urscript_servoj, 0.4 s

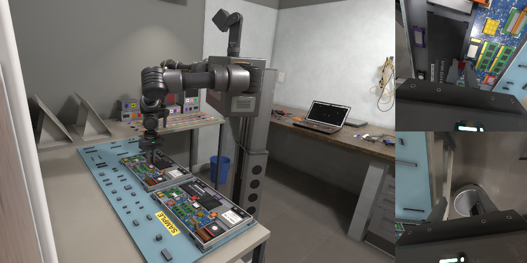R joints 91 53 -117 124 -67 -14 21, 386 -340 98, 0 0 -100, -68 -73 0, 70. L joints 89 1 -124 93 -56 -3 -64, 461 52 45, 0 0 -100, 91 42 1, 16. Torso joints 821. Base. Camera 475 1141 570, -22 -92 -32, -98 21 5
servoj([1.5803, 0.9194, -2.0459, 2.1686, -1.1706, -0.2509, 0.3752]) # right
rq_move(94) # right
servoj([1.5495, 0.0244, -2.1673, 1.6289, -0.9778, -0.0551, -1.1092]) # left
rq_move(219) # left
set_torso([0.821])
set_base([0.000, 0.000, 0.0000])

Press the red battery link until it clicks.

servoj([1.5851, 0.9218, -2.0451, 2.1746, -1.1741, -0.2489, 0.3789]) # right
servoj([1.5602, 0.0288, -2.1586, 1.6535, -0.9851, -0.0558, -1.0934]) # left
set_torso([0.820])
